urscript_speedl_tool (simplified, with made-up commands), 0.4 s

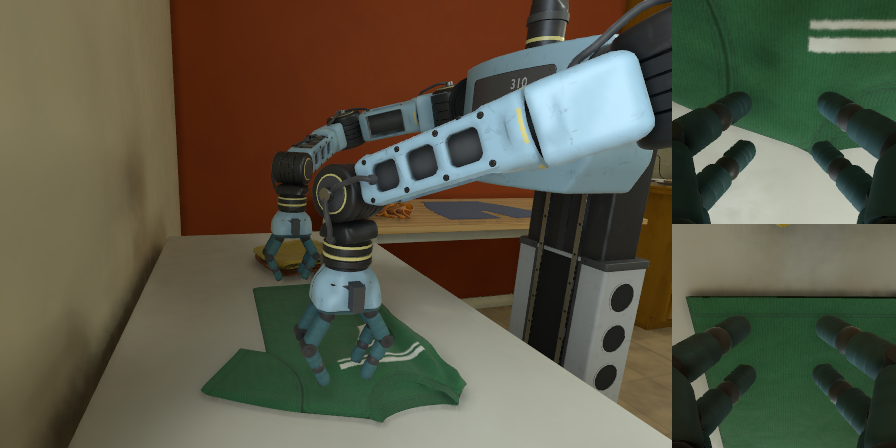R -88 277 786, -1 100 0, 96 1 29, 40, tips 19 -28 131, 19 28 131, -19 28 131, -19 -28 131. L 17 277 441, -1 100 0, 96 1 29, 40, tips 19 28 131, 19 -28 131, -19 -28 131, -19 27 131. Base. Camera 325, 1 21 98, 100 -4 0

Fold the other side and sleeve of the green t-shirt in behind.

right: speedl(in_tool([0.000, -0.008, 0.051, -0.02, -0.01, 0.00]), a=5)
right: rq_move(165)
right: set_thumb([0.000, 0.000, 0.000])
right: set_index([0.000, 0.000, 0.000])
right: set_middle([0.000, 0.000, 0.000])
right: set_ring([0.000, 0.000, 0.000])
left: speedl(in_tool([-0.006, -0.007, 0.049, -0.02, -0.03, 0.00]), a=5)
left: rq_move(164)
left: set_thumb([0.000, 0.000, 0.000])
left: set_index([0.000, 0.000, 0.000])
left: set_middle([0.000, 0.000, 0.000])
left: set_ring([0.000, 0.000, 0.000])
set_base([0.000, 0.000, 0.000])
